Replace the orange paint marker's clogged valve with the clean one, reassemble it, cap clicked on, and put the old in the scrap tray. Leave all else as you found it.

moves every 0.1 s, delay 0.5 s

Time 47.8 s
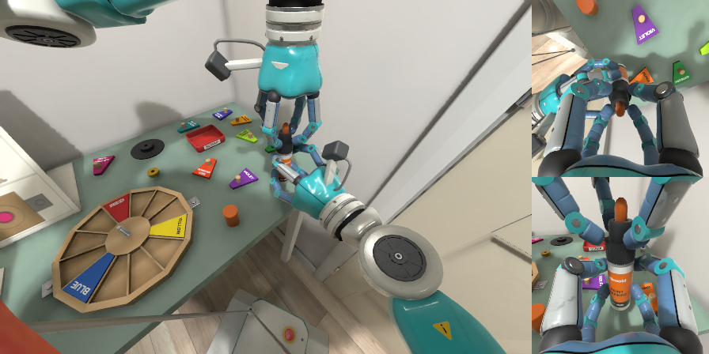C549 R516560313452511587566570527036t500475622i525500622m500525622r474500622e556548196 L512546314502600499417502556032t500523623i523500623m500478622r477500623e441504320 E523549

Ri467504480m503467479r531504482 L499498500501556499500
Ri467504480m503467479r531504482 L500499500501557499500
Ri467504480m503467479r531504482 L500499499502557499500
Ri467504480m503467479r531504482 L500498499502557499500
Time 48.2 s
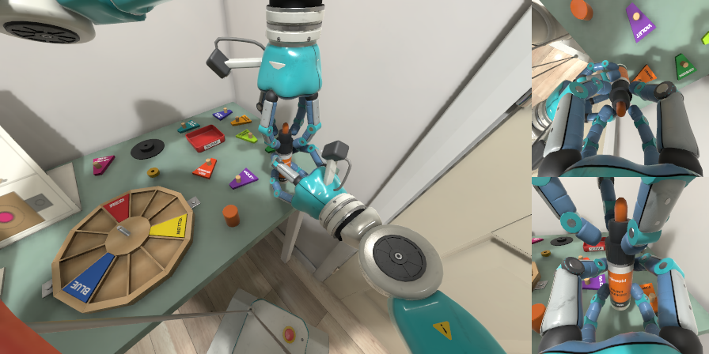C549 R515560313452511587566570527036t500475622i525500622m500525622r474500622e556548196 L513546313502600499439502579034t500524623i524500623m500476623r476500623e440501321 E523549

Ri467504480m503467479r531504482 L500498499501557499500
Ri467504480m503467479r531504482 L500499500501556499500
Ri467504480m503467479r531504482 L499499500501556499500
Ri467504480m503467479r531504482 L499498500501557500500
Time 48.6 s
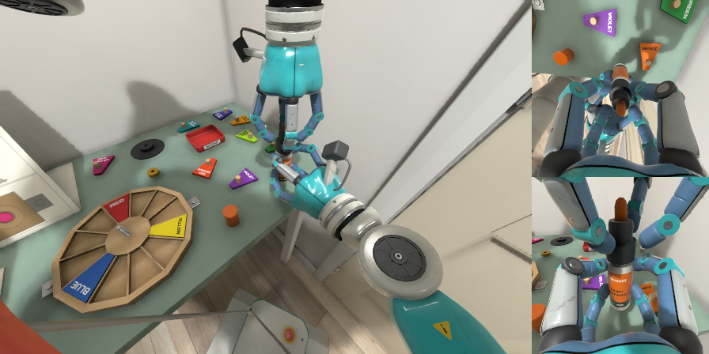C549 R515560313452511587566570527036t500475622i525500622m500525622r474500622e556548196 L513546313503600499517501599035t500524623i524500623m500476623r476500623e440495324 E523549

Ri467504480m503467479r531504482 L500498499502557499500
Ri467504480m503467479r531504482 L501499499501557499500
Ri467504480m503467479r531504482 L500499499501557499500
Ri467504480m503467479r531504482 L500498500501557499500
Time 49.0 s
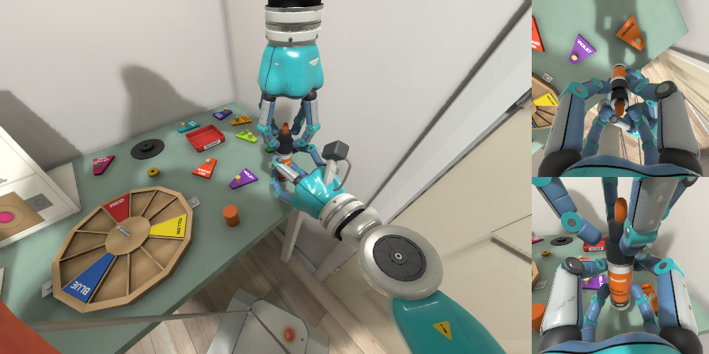C549 R516560313452511587566570527036t500475622i525500622m500525622r474500622e556548196 L512546313503600498584498554035t500524623i524500623m500476623r476500623e440490326 E523549

Ri467504480m503467479r531504482 L499499500501557500500
Ri467504480m503467479r531504482 L500499500502556499500
Ri467504480m503467479r531504482 L500499499501556499500
Ri467504480m503467479r531504482 L500498499501557499500
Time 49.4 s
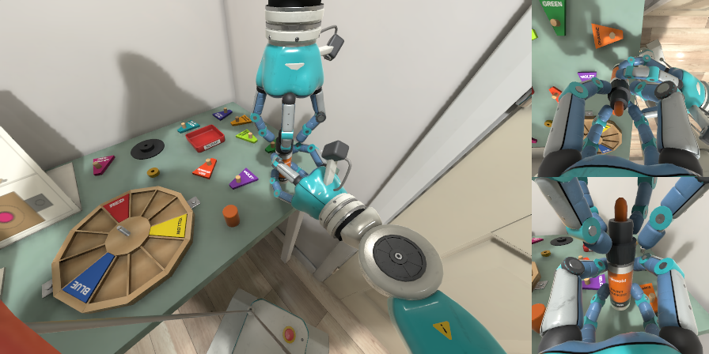C549 R516560313452511587566570527036t500475622i525500622m500525622r474500622e556548196 L513545313503600498596497473035t500524623i524500623m500476623r476500623e441485327 E523549

Ri467504480m503467479r531504482 L500499500501557499500
Ri467504480m503467479r531504482 L500499500502557499500
Ri467504480m503467479r531504482 L499499499502557500500
Ri467504480m503467479r531504482 L500498499501557500500
